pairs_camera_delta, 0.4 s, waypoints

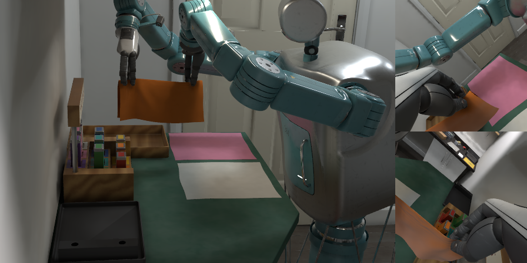R -179 -135 1552, -4 95 32, -3 32 -95, 0, tips 14 38 123, 23 47 125, 4 57 123. L -11 -129 1561, -4 95 32, 14 32 -94, 0, tips 17 -58 120, 21 -70 125, 4 -63 125. Base. Camera 1416, 4 -95 -32

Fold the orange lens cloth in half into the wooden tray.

R: position x=+0 y=+0 z=+0 thumb thumb_x=+3 thumb_y=+16 thumb_z=-6 index index_x=-4 index_y=-13 index_z=-6 middle middle_x=+0 middle_y=-1 middle_z=+0 | L: position x=+1 y=+0 z=+0 thumb thumb_x=+0 thumb_y=-7 thumb_z=-3 index index_x=-1 index_y=+8 index_z=-2 middle middle_x=+0 middle_y=+4 middle_z=-2 | base forward=+9 left=-92 turn_left=+1.1
